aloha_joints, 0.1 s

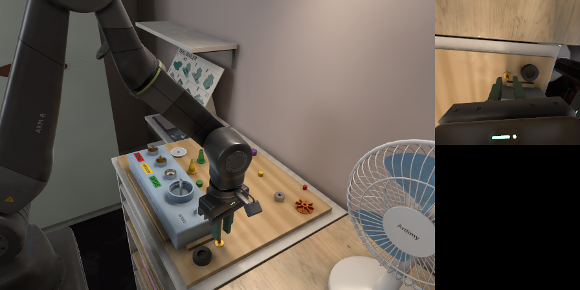R joints 7 36 101 1 44 73, 473 -118 948, 0 1 -100, -99 -16 0, 22. Torso joints 508. Base. Camera 200 -486 1464, 48 71 -52, 85 -53 5
[0.129, 0.624, 1.754, 0.010, 0.763, 1.278, 0.20, 0.508, 0.000, 0.000, 0.000]

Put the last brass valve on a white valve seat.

[0.125, 0.639, 1.760, 0.000, 0.742, 1.287, 0.20, 0.508, 0.000, 0.000, 0.000]
